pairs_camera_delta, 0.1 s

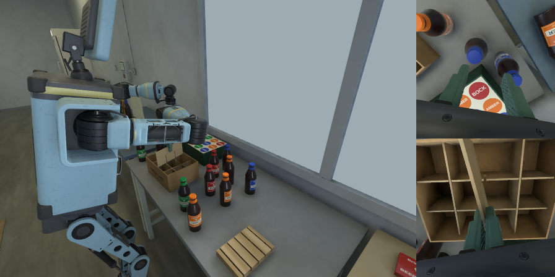R -216 60 1096, 4 91 42, -78 -24 58, 3. L -256 -123 1350, -6 89 44, 21 -42 88, 47. Base. Camera 1444, -3 -91 -42

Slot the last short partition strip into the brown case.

R: position x=+0 y=+3 z=+1 rotation rx=+0.6 ry=+4.3 rz=+2.1 grip=+1 | L: position x=+0 y=+0 z=+0 | base forward=+0 left=+0 turn_left=+0.0
